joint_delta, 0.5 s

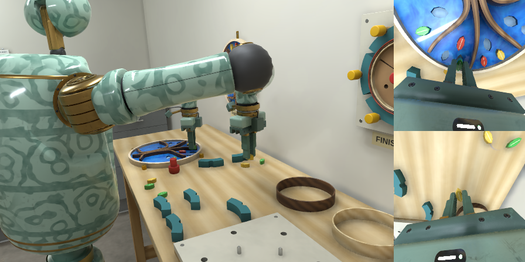R joints 111 42 -112 98 -109 91 -71, 506 -226 100, 0 0 -100, 99 11 0, 15. L joints 89 26 -90 83 115 -103 40, 535 128 43, 0 1 -100, 76 65 0, 15. Torso joints 326. Base. Camera -104 -859 416, 54 80 -26, 81 -58 -8

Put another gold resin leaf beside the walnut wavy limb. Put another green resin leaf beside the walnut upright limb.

R500500500499500500500485 L478495499487473519486485 B500500500
